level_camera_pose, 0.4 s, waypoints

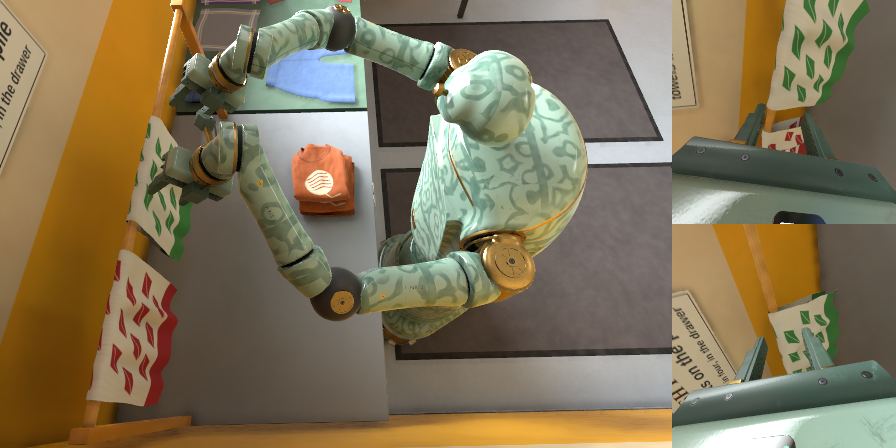R -312 621 548, -77 64 -2, 64 77 1, 49. L -315 624 346, -76 65 -2, 65 76 2, 50. Base. Camera 1896, -1 91 41, 100 1 0
R422655387423564498564577501049 L421656337424565498565576502050 B500500500

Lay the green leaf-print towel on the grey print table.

B513503500
